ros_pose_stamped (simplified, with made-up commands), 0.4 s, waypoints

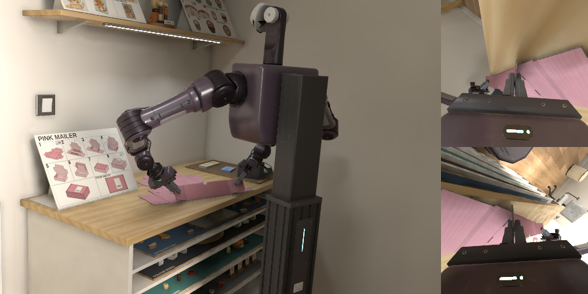R 393 -165 50, -5 73 -68, -73 44 52, 3. L 392 161 51, -5 -73 -68, 73 44 -52, 3. Base. Camera -1112 1118 569, 78 -60 -18, -60 -79 7
right_pose: {position: {x: 0.3932, y: -0.1651, z: 0.0499}, orientation: {x: -0.374, y: 0.838, z: 0.373, w: 0.135}}
right_gripper: {position: 0.0030}
left_pose: {position: {x: 0.3916, y: 0.1612, z: 0.0512}, orientation: {x: 0.373, y: 0.837, z: -0.374, w: 0.138}}
left_gripper: {position: 0.0029}
base: {forward: 0.0000, left: 0.0000, turn_left: 0.000}

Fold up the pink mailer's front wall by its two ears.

right_pose: {position: {x: 0.4103, y: -0.1516, z: 0.0523}, orientation: {x: -0.127, y: 0.940, z: 0.316, w: -0.023}}
right_gripper: {position: 0.0043}
left_pose: {position: {x: 0.4087, y: 0.1484, z: 0.0534}, orientation: {x: 0.128, y: 0.941, z: -0.311, w: -0.022}}
left_gripper: {position: 0.0044}
